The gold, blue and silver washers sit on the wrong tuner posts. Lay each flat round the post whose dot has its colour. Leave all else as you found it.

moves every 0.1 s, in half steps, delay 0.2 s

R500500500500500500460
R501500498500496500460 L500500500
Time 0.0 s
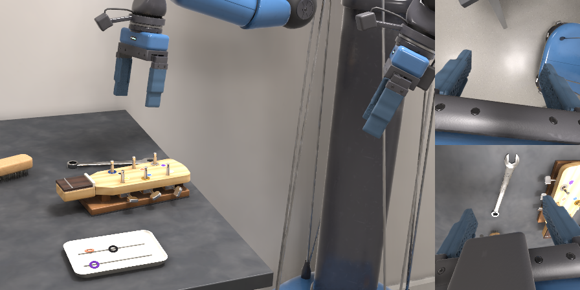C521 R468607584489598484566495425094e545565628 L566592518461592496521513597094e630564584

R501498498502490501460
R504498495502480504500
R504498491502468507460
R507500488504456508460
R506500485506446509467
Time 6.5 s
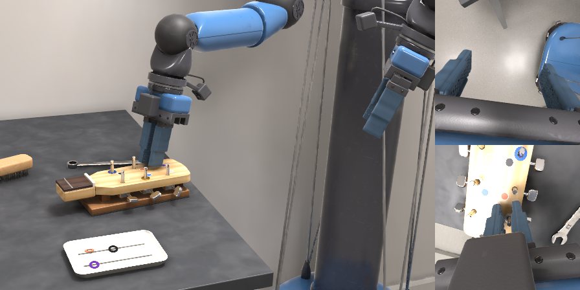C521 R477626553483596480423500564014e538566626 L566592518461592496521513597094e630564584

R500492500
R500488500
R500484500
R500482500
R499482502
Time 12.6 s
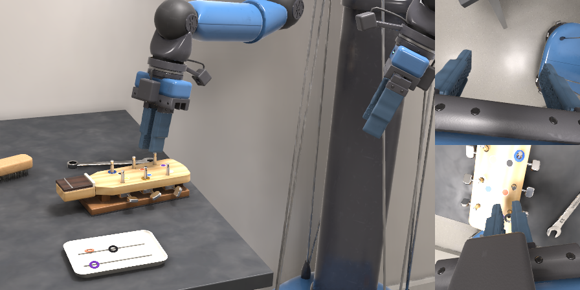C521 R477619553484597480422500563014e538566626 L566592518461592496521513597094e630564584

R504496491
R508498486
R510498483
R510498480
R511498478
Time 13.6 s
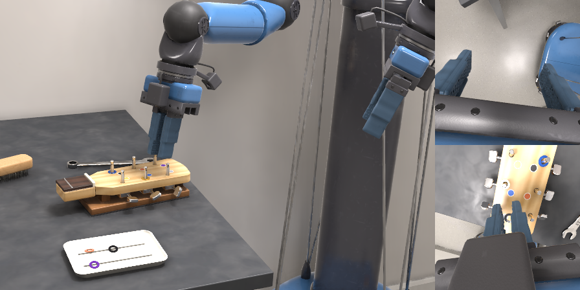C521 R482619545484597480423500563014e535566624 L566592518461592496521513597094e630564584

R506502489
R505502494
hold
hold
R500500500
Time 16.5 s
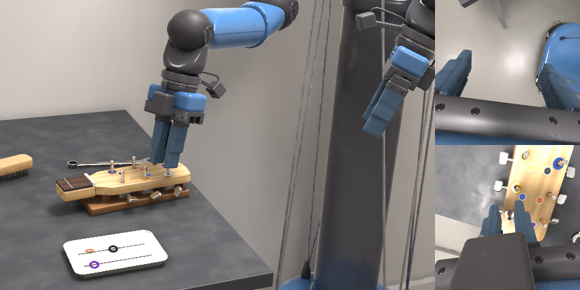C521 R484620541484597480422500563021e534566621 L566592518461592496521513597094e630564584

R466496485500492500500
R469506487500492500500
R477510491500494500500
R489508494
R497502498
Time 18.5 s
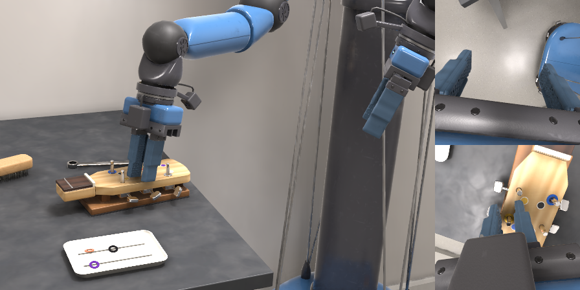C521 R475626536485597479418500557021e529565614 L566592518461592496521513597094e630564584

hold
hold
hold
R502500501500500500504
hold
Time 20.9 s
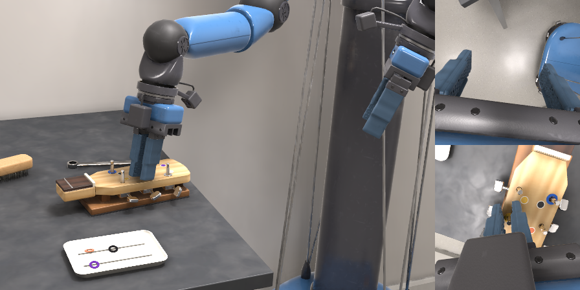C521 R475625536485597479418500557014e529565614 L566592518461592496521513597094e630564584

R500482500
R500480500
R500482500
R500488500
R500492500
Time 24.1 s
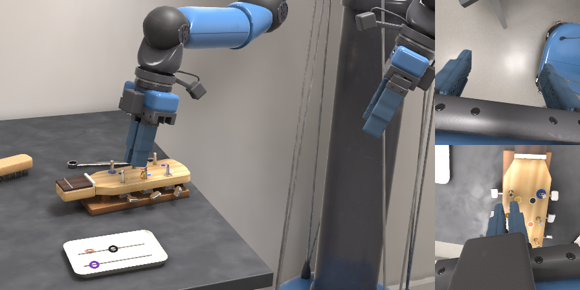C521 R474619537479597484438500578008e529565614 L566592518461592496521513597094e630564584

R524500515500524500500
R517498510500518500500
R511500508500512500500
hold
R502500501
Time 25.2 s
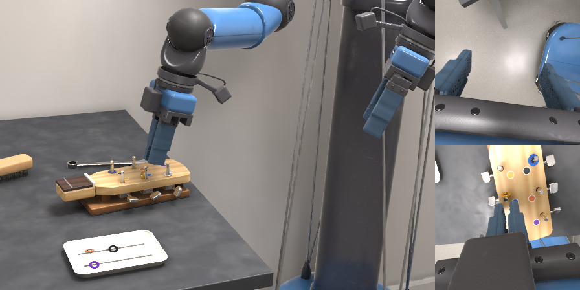C521 R480621541477597488455500589008e532565617 L566592518461592496521513597094e630564584

R500518500
R500514500
R498508499
R494504498
R492500497
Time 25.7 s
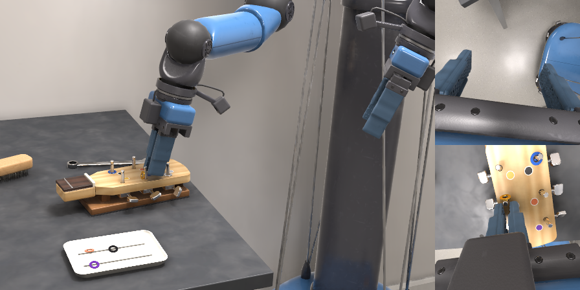C521 R480625540477597489455500589008e532565617 L566592518461592496521513597094e630564584

R491500496
R489500494
R489498494500500500513
R489494494
R488490496
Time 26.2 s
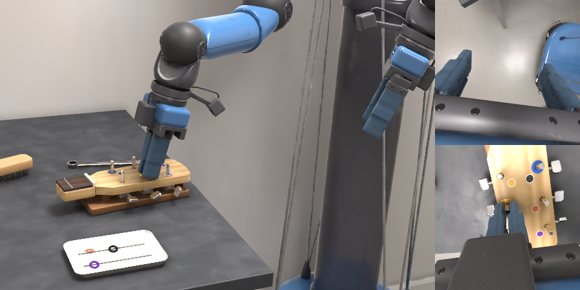C521 R477625539477597489455500589008e530565615 L566592518461592496521513597094e630564584

R485482494
R484476491
R484478491
R485484494
R489490494
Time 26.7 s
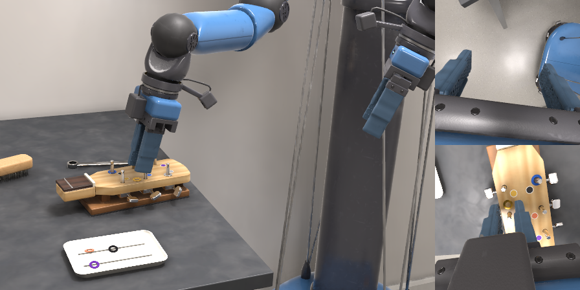C521 R473621537477597489455500589021e528565612 L566592518461592496521513597094e630564584

R494494498
R497496500
hold
hold
hold
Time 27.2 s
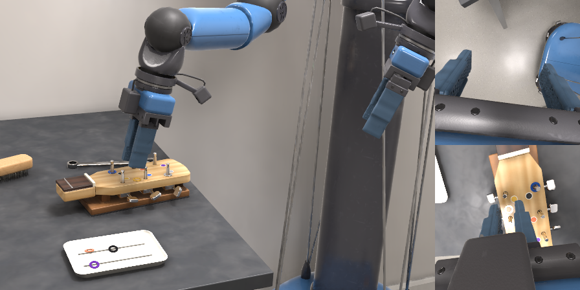C521 R471619536477597489455500589021e527565611 L566592518461592496521513597094e630564584

R498506499
R495512496
R495516496
R497518498
R497520500
R500518500
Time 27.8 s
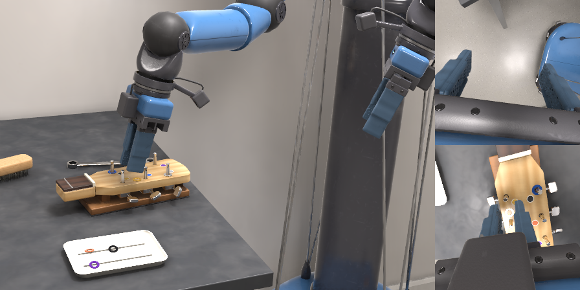C521 R471622536477597489455500589021e527564610 L566592518461592496521513597094e630564584

R502514501
R500510500
hold
hold
R500502500500500500492
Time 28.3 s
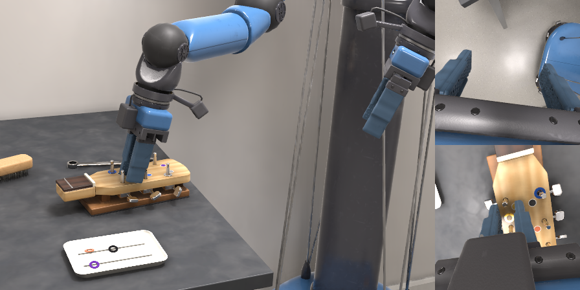C521 R470626536477597489455500589021e527564610 L566592518461592496521513597094e630564584

hold
hold
hold
hold
hold
R500502500500500500504
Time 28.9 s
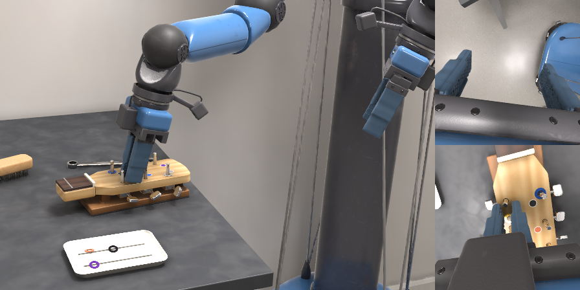C521 R470626536477597489455500589014e527564610 L566592518461592496521513597094e630564584

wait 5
R502502501500500500496
hold
R500500500
R500498500
R500494500
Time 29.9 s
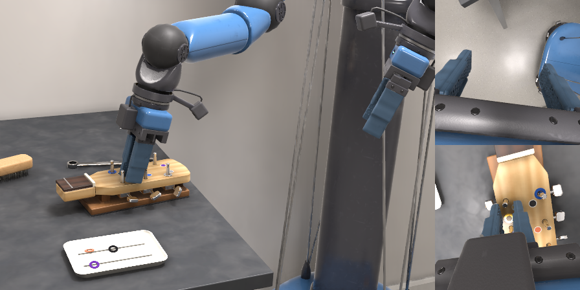C521 R470626536477597488455500589018e527564610 L566592518461592496521513597094e630564584

R500490500
R500486500
R500484500
R500482500
R500480500
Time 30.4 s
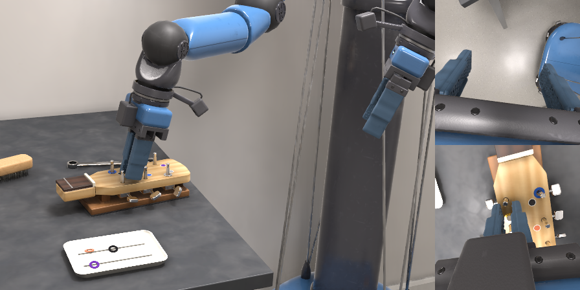C521 R470624536477597488455500589014e527564610 L566592518461592496521513597094e630564584

R500482500
R500488500
R500492500
hold
hold
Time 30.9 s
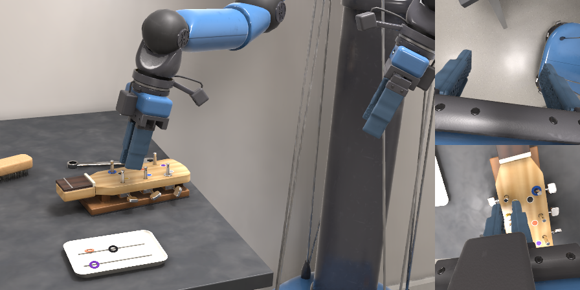C521 R470620536477597489455500589014e527564610 L566592518461592496521513597094e630564584

hold
R498498499
R495496496
R491496496
R489496494
R488498493
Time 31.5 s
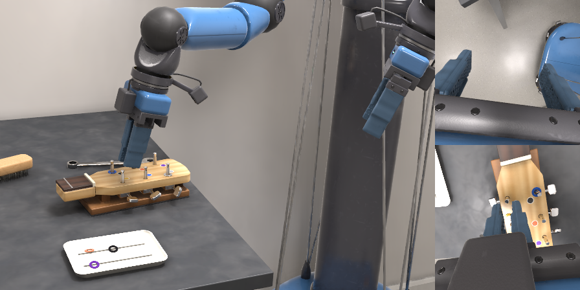C521 R469619535477597489455500589014e526564609 L566592518461592496521513597094e630564584

R485500494
R485500494
R488500493
R491502496
R494504498
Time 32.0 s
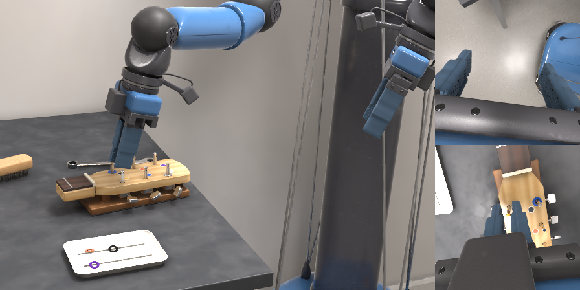C521 R465619533477597489455500589014e524563606 L566592518461592496521513597094e630564584

R497502498
hold
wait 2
R502502501
R502506501
R500508500
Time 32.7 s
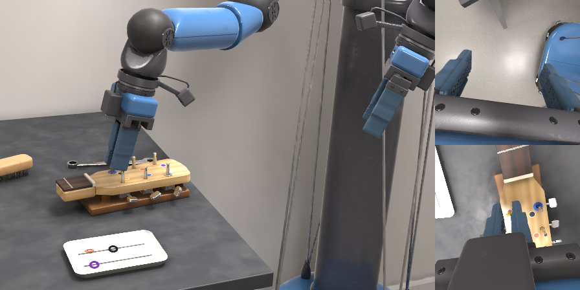C521 R465619533477597488455500589014e523563606 L566592518461592496521513597094e630564584

R500508500
R500510500
R500514500
R500516500
R499518502
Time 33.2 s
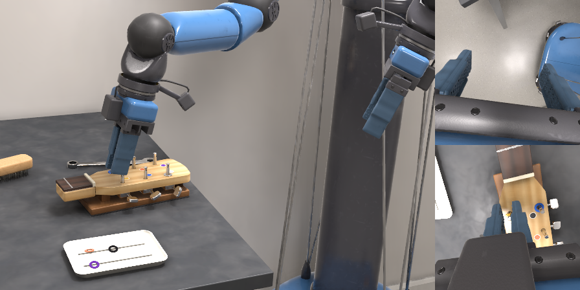C521 R465622533477597489455500589014e523563605 L566592518461592496521513597094e630564584

R500514500
R500510500500500500507
hold
hold
hold
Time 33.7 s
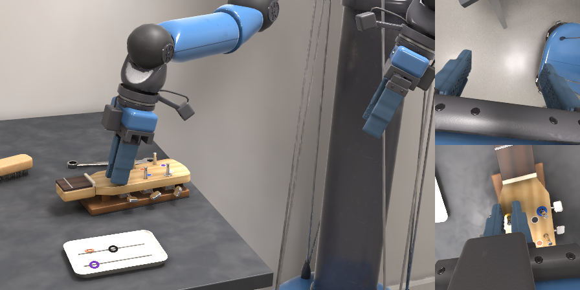C521 R465626533477597489455500589014e523563605 L566592518461592496521513597094e630564584

hold
hold
R502492501
R502482501
R500472500
R499468502
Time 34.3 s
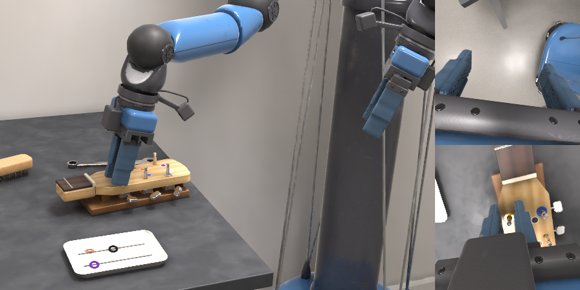C521 R465625533477597488455500589021e523563606 L566592518461592496521513597094e630564584

R498470506500494500500
R495474514500488500500
R491484523500480500500
R487492531500472500500
R488498533500468500500
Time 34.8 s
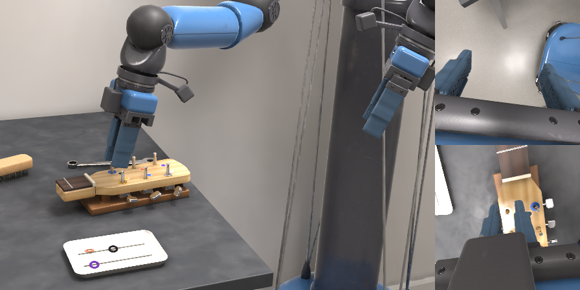C521 R464617535478597487449500586021e524564608 L566592518461592496521513597094e630564584

R487502531500468500500
R489508524500476500500
R493510517500484500500
R498508509
R500502503500498500500
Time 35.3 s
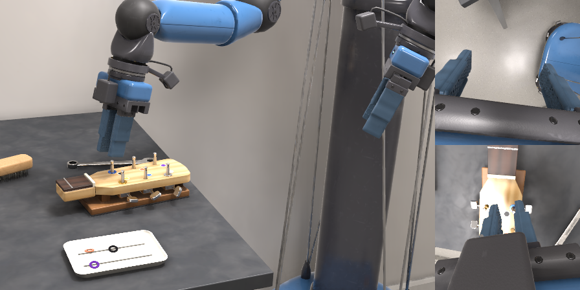C521 R461617542482597482430500571021e525564612 L566592518461592496521513597094e630564584

hold
hold
R497506498
R495512496
R495518496
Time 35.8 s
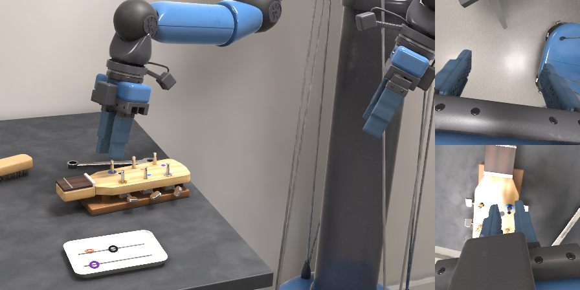C521 R460619543483597481427500568021e525565612 L566592518461592496521513597094e630564584

R497524498
R498524499
R498520499
R500514500
R500508500
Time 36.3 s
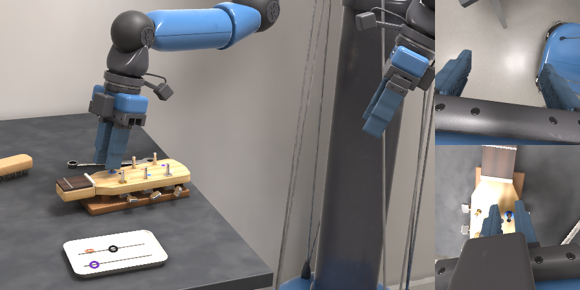C521 R459624542483597481427500569021e524564612 L566592518461592496521513597094e630564584

hold
hold
R500500500500500500492
hold
hold
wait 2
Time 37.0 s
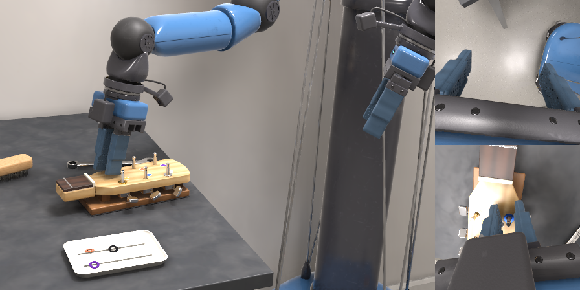C521 R459626542483597481427500569021e524564611 L566592518461592496521513597094e630564584

hold
R500502500500500500504
hold
hold
hold
hold
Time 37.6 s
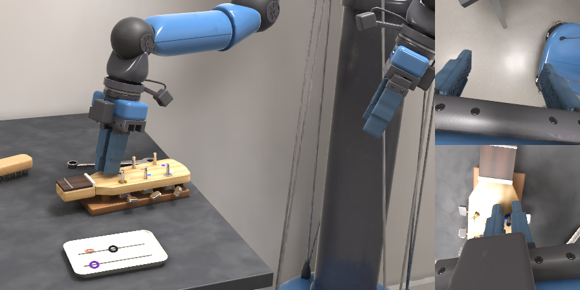C521 R459626542483597481427500569015e524564611 L566592518461592496521513597094e630564584

hold
R500500500500500500496
hold
hold
hold
hold
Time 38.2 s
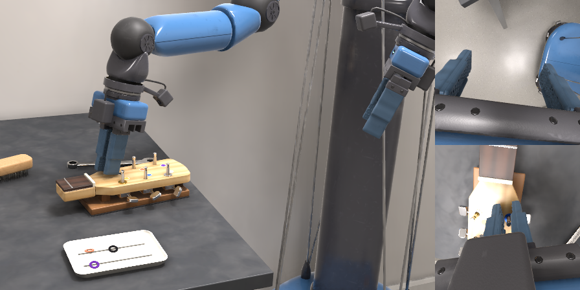C521 R459626542483597481427500569014e524564611 L566592518461592496521513597094e630564584

R500498500
R500494500
R500490500
R502486501
R502484501
R500482500
R500480500
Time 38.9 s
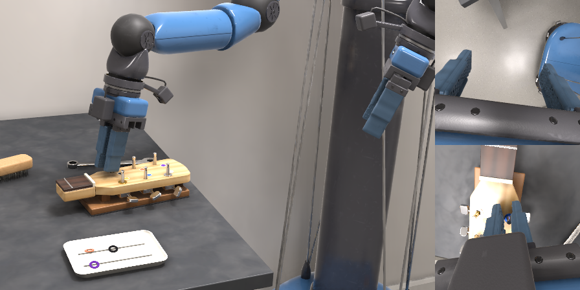C521 R459624542483597481427500569014e524564612 L566592518461592496521513597094e630564584

R500482500
R500488500
R500492500
hold
hold
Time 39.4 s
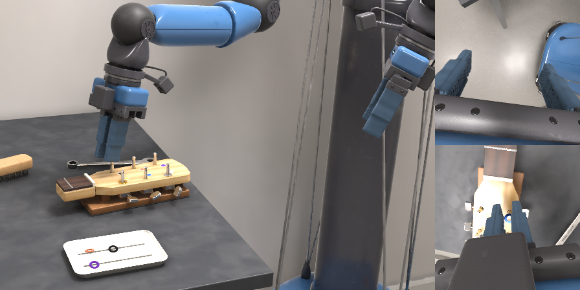C521 R459620542483597481427500569014e524564612 L566592518461592496521513597094e630564584

hold
R504498498
R508496496
R514498495
R516498495
R522498494
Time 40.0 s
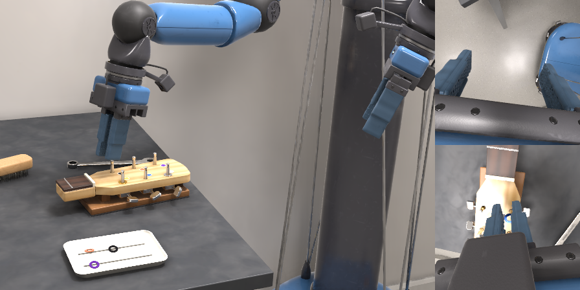C521 R460619541482597481427500569014e525564612 L566592518461592496521513597094e630564584

R527498490
R528498489
R527498490
R527500490
R527502490
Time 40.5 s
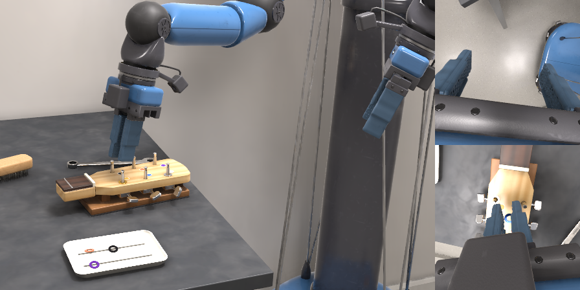C521 R467618539482597481427500569014e527565613 L566592518461592496521513597094e630564584

R523502492
R520502493
R515502493
R510502497
hold
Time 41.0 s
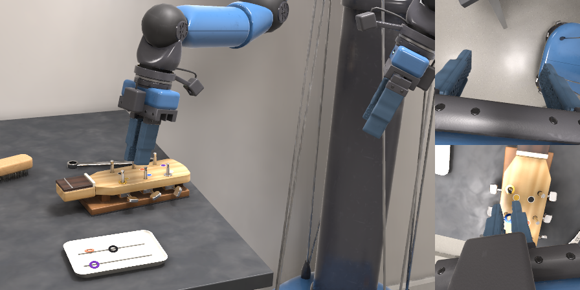C521 R474619537482597481427500569014e529565614 L566592518461592496521513597094e630564584

hold
hold
R500502500
R500506500
R500506500
R500506500499498502500
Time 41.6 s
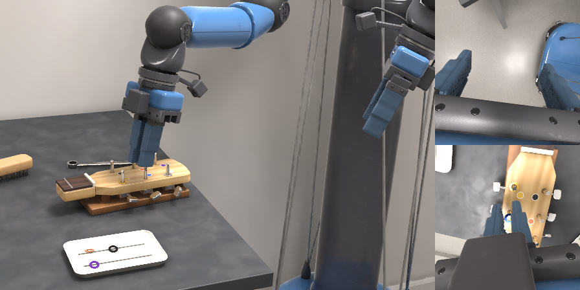C521 R474620537483597481427500569014e529565614 L566592518461592496521513597094e630564584

R500512500
R500516500
R500518500
R500516500
R502514501
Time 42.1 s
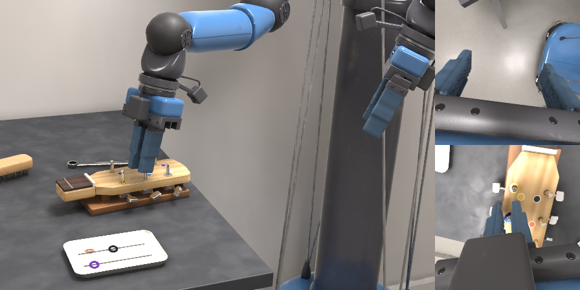C521 R474623537482596481427500568014e529565615 L566592518461592496521513597094e630564584

R500510500500500500507
R500504500
hold
hold
hold
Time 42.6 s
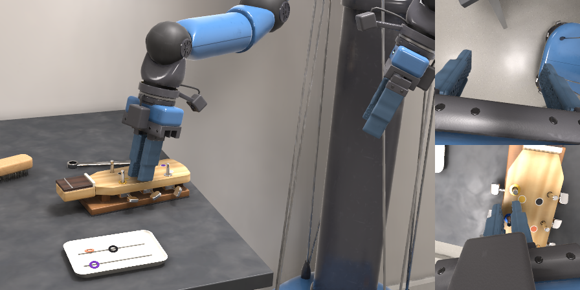C521 R474626536482596481427500568014e529565614 L566592518461592496521513597094e630564584

hold
hold
hold
R500490500
R500478500500500500540
R502466501500500500540
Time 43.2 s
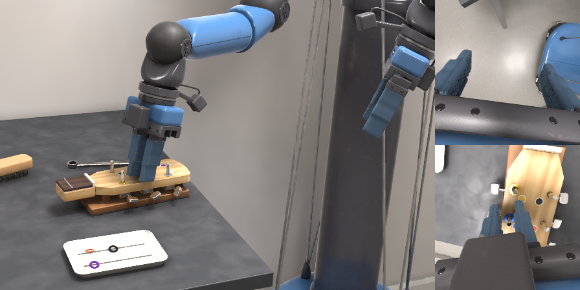C521 R474625536482596481427500568021e529565614 L566592518461592496521513597094e630564584

R504454505500500500540
R512438514500500500540
R522428524500502500540
R534426535500502500540
R541428542502500501540
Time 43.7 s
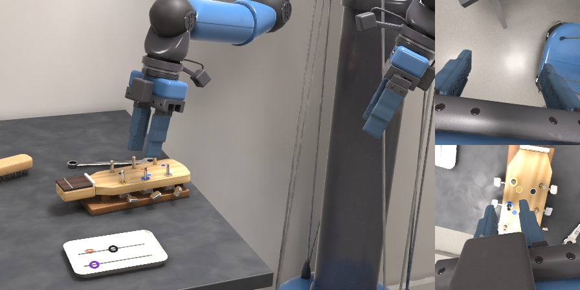C521 R477611539482596480427500568047e531565617 L566592518461592496521513597094e630564584

R542438544503500500533
R539450538501500498500
R529464529
R520478520
R510490510
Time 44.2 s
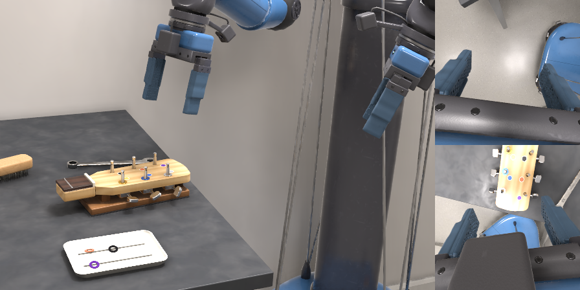C521 R487595550482596481427500568094e537566626 L566592518461592496521513597094e630564584

hold
hold
hold
hold
hold
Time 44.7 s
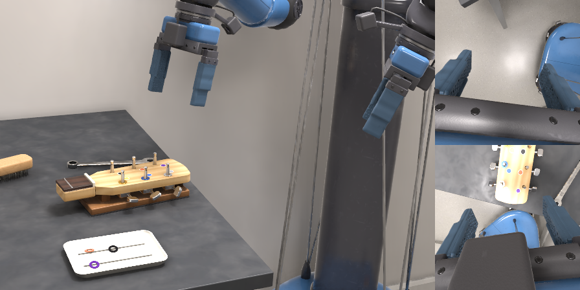C521 R488594551482597481427500568094e537566627 L566592518461592496521513597094e630564584

hold
hold
hold
hold
hold
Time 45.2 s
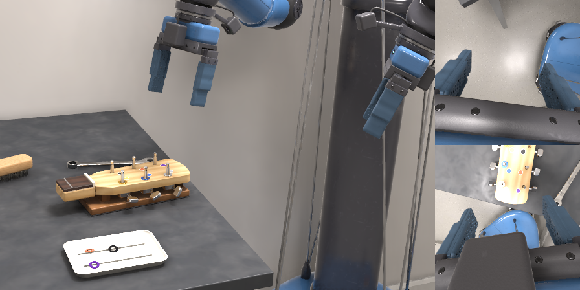C521 R488594551482597481427500568094e537566627 L566592518461592496521513597094e630564584

done
